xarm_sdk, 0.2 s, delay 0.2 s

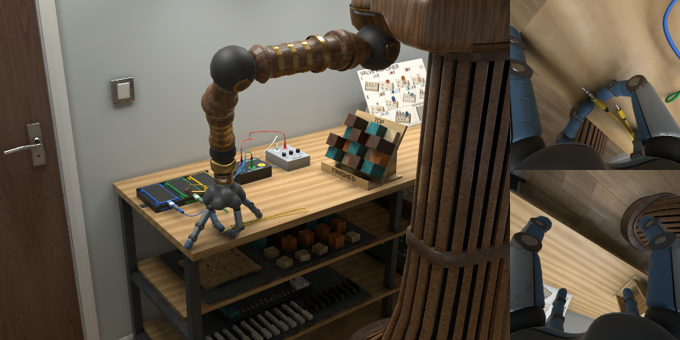R 411 -496 284, 0 0 -100, 0 100 0, 195, tips 0 -110 179, 109 0 179, 0 109 179, -109 0 179. L 271 623 0, 0 0 -100, 94 35 0, 16, tips 0 18 162, 145 0 159, 0 -17 162, -143 0 160. Base. Camera -1331 1165 938, 85 -34 -39, -38 -93 -1
right.set_servo_cartesian([411.0, -495.5, 283.6, -180.0, -0.1, 180.0])
right.set_gripper_position(850)
right.move_thumb(0.0, -109.6, 178.9)
right.move_index(109.5, 0.0, 179.0)
right.move_middle(0.0, 109.4, 179.0)
right.move_ring(-109.4, 0.0, 179.0)
left.set_servo_cartesian([270.9, 623.2, 0.0, -179.9, 0.0, 110.4])
left.set_gripper_position(68)
left.move_thumb(0.0, 17.9, 162.0)
left.move_index(144.6, -0.1, 158.9)
left.move_middle(0.2, -17.4, 161.8)
left.move_ring(-143.1, 0.2, 159.5)
base.move(0.0, 0.0, 0.0)

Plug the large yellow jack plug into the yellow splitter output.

right.set_servo_cartesian([411.2, -495.7, 283.4, -179.9, -0.1, 180.0])
right.move_index(109.4, 0.0, 179.0)
left.set_servo_cartesian([270.6, 623.1, -2.8, -179.8, 0.0, 110.4])
left.set_gripper_position(34)
left.move_thumb(0.0, 13.7, 163.0)
left.move_index(145.6, -0.1, 157.9)
left.move_middle(0.2, -13.6, 163.0)
left.move_ring(-146.1, 0.2, 157.5)
base.move(0.1, 0.0, 0.0)
